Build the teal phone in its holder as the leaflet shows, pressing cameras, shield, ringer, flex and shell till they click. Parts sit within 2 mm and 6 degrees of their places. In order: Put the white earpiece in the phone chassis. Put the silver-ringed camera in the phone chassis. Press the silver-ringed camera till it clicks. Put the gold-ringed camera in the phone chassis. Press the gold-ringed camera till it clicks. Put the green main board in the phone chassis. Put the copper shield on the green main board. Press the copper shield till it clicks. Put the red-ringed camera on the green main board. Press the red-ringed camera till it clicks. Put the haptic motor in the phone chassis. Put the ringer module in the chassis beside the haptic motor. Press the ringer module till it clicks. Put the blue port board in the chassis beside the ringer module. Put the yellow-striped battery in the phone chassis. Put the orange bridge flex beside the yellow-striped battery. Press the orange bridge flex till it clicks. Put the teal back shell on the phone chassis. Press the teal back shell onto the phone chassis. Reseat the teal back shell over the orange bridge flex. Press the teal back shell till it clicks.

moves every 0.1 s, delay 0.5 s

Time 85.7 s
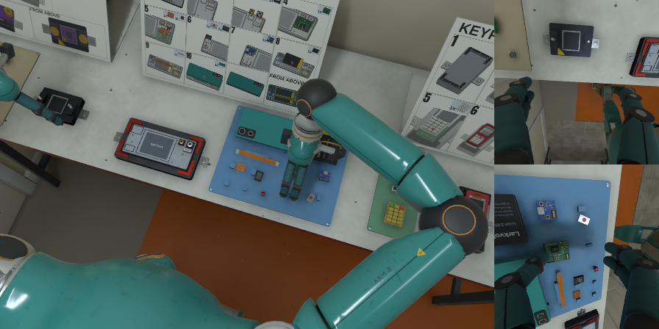C571 R522728317491595469471468410084t500449646i512549647m488549646e573662277 L381702347500600500595500470126t500575645i512426647m488426647e328645293

R500500502
R501500505
R501497504
R501493502
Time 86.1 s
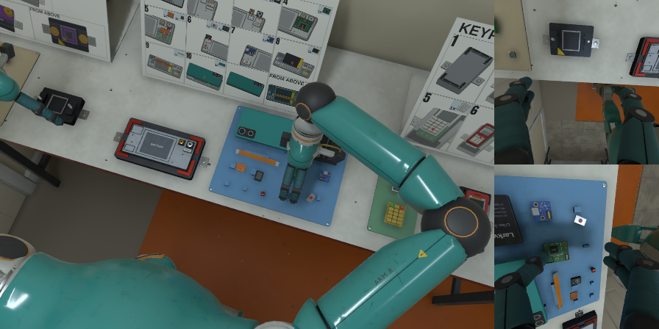C571 R521727316491595469471468410084t500449646i512549647m488549646e574661276 L381702347500600500595500470126t500575645i512426647m488426647e329645293

R500490500
R500489500
R500492500
hold
